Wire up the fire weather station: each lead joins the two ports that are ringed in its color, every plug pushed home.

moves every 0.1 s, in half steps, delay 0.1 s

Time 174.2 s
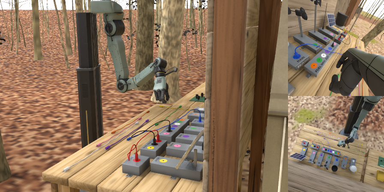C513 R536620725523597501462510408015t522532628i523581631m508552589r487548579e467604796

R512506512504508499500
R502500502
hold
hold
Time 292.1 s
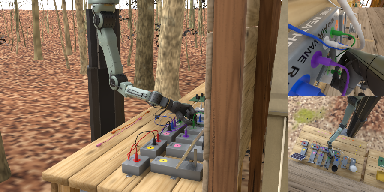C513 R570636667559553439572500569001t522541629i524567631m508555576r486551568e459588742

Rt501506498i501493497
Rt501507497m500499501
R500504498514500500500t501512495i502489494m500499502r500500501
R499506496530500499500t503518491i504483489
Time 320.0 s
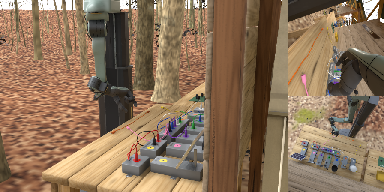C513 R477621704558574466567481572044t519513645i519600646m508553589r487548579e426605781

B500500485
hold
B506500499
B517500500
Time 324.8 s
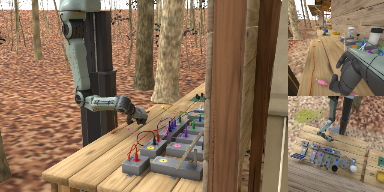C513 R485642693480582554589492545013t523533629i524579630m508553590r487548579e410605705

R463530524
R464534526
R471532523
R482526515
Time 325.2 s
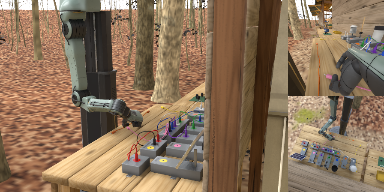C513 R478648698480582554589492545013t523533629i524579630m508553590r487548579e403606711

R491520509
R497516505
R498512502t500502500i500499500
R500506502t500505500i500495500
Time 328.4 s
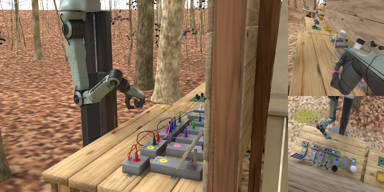C513 R487616682496597525594496532001t522541629i525567631m508554576r487551567e409605706

R545434438472508490500t501509496i502491495
R546440434470506492500t501508497
R548448432470506492500t501507497i501492496m500501499
R552454429470506490500t501506497i500493496
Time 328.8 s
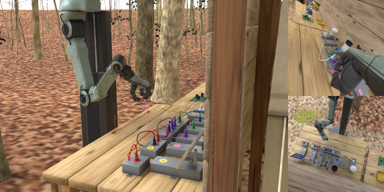C513 R496603670502600507596496528000t522541629i526567631m508554576r487551567e420602696

R553462425470506490500t501507497
R555472423468504491500t501508497i501492495
R554484421468504491500t501509496i502491495
R556496420468504491500t501510496i502490494
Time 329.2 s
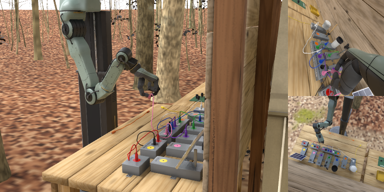C513 R509593650508598481597497525001t523541629i525567631m508555575r487551567e430597688

R556510418468502491500
R556522420468502491500i501489494
R553536423468502491500t501510495
R551550427468502491500
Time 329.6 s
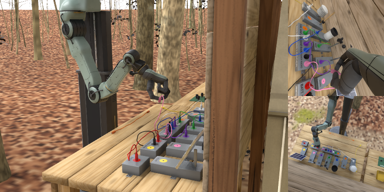C513 R521594630513590459597497523001t523541629i525567632m508555575r487551567e434594685

R548564434466502491500
R543574441466500491500
R536584448468498491500
R531592455468500491500
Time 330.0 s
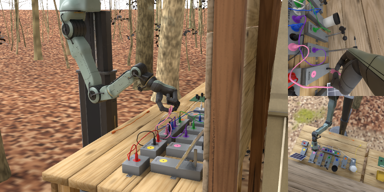C513 R532605614516578439597498523001t523541629i524567632m508555575r487551567e434595687

R523598464468500491500
R516600475469498493500
R510588486475498494500
R503570495483498495500
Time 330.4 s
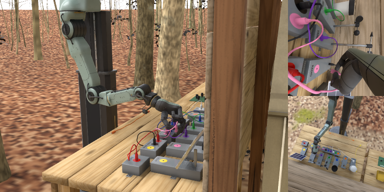C513 R538625604520561423597498524001t523541629i524567632m508555575r487551567e431597691

R498542500491498497500
R498518502
Rt501509496i502492495
R498502500500500500500t500506498i501494497
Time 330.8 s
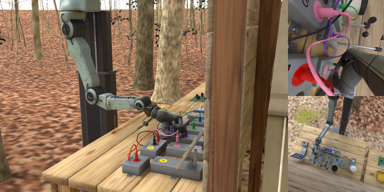C513 R539634603522554419597498525001t523541629i524567632m508555575r487551567e429598692

R498502500498500500500
R500502500490500500500
R500504500482502501500
R498506502486502500500
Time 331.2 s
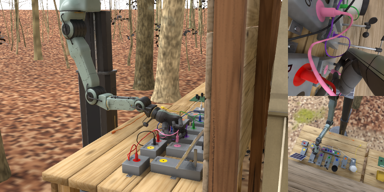C513 R539634603522551417597499525001t522541629i524567632m508555575r487551567e429598692

R498506502
R500506500
R500508500
R500510500
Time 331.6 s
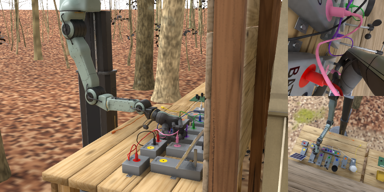C513 R539635603521546414597501524001t522541629i524567632m508555575r487551567e429599694

R498510500
R500506500
Rt501506497m500499501
Rt501507497i502492496
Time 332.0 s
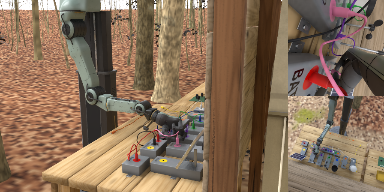C513 R539637603521546414597501524001t522541629i524567632m508555575r487551567e429599694

Rt501508496i502491495
R498502500t501509496
Rt501511495i502488493
R498504498510500496500t503519490i504482488m500500501r500500502
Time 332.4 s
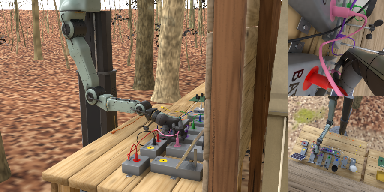C513 R539637603521546414597501524000t522541629i525567632m508554576r487551567e429599694

R497504496521500493500t504526484i506475481r500500501
R498504498527500490500t504527484
R500506498529500489500m500500499
R500506500529500489500i506474481r500500499
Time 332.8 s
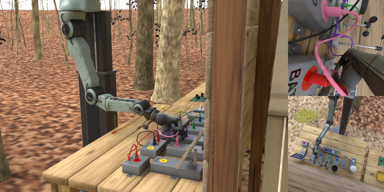C513 R539637603524555420597493523000t522542629i524567632m508554577r487551568e429598692

R502506500528500487500
R502504500519500491500
R500506502
R500512502
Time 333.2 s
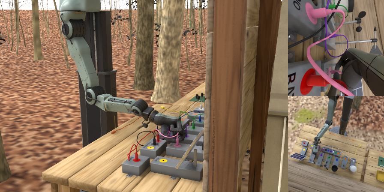C513 R539638603528566431596481521000t519542629i524567632m508554576r487551567e429598689

R501518504502500500500
R501524504
R500526502
R500528502
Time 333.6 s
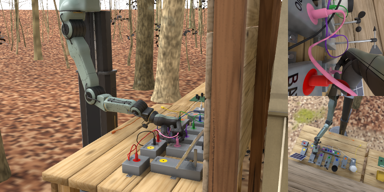C513 R539639603529566431596480521000t518543629i524568633m508554576r487551567e429597689

R500534502
hold
hold
R500514500t508525486i506475482
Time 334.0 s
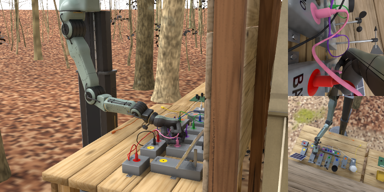C513 R539640603529566431596480521000t518543628i524568633m508554576r487551567e429597689

R498506500500500500500t506515492i503486489m500499504r500499504
R498504500t505500498i500502496m500501508r500499508
R498504502t504502500i499501498m500502509r500498511
R496496513507500503500t503498501i496504500m500500507r500498508
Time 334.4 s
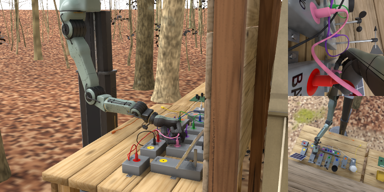C513 R539640603529566431596480521000t519543628i527569631m508553580r487550572e429598689

R493482521513500504500t502493501i498507500m500499505r500499505
R491470534519500505500t501490500i498511499m500498504
R487462547521500505500t500489500i499510499m500500502
R483454561519500505500t499490500i499510500m500500501
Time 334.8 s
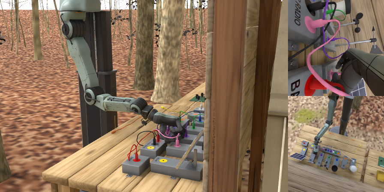C513 R537637608527573437596481519010t523536629i523577630m508553589r487548580e427598691

R482448568514502502500t499490500i499511500r500500499
R487436545514514496500t498490505i497514505
R488428516517528489500t496490512i496516512
R486422500520538483500t496490515i498509514
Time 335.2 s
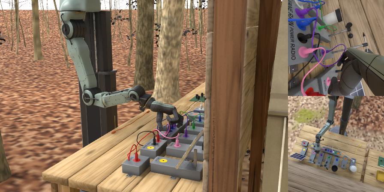C513 R534626620524580445597479512030t522523630i521592632m508553589r487549580e424601696

R477424493521544479500t498493511i500499509
R464426487523546476500t499498504i501497504
R451428483522546474500t500501501
R440436479522546474500t500499500
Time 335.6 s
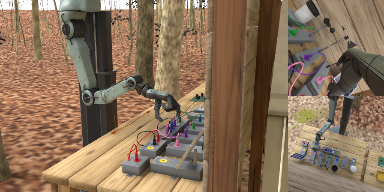C513 R528610619521585451591464478044t518513645i520599646m508553589r487549579e422601698

R434446478524546474500t502499500
R429458475524544474500t500499500
R425464475522544474500
R419472476522546474500
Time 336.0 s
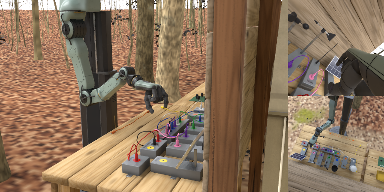C513 R514597615524588459568455442044t519513645i520600646m508553589r487549579e418603700

R415476477520546473500
R416484479520546475500
R414488479520546475500
R414494479518548475500
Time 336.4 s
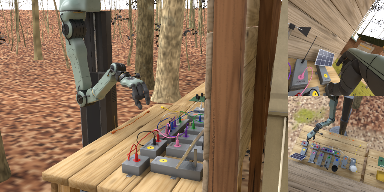C513 R496592611530589465534455417044t518513645i520600646m508553589r487549579e413604703

R414496481516548475500
R412500483516548475500
R413502485514550475500
R413506487512550476500
